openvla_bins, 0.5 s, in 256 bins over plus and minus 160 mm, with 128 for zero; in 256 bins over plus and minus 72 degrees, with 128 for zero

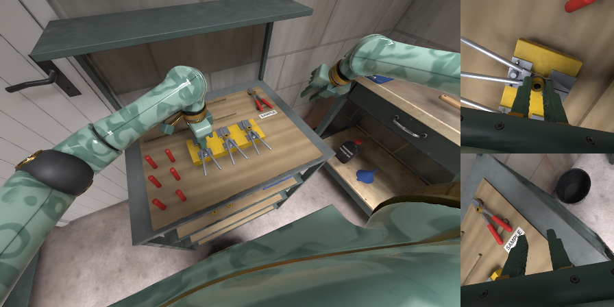R 291 -215 574, -21 10 97, 92 35 17, 29. L -97 -37 518, -1 55 84, -51 -72 47, 18. Base. Camera 482, 0 -56 -83

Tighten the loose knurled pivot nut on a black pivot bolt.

128 128 128 128 128 128 67 128 129 128 128 128 129 67 128 128 128
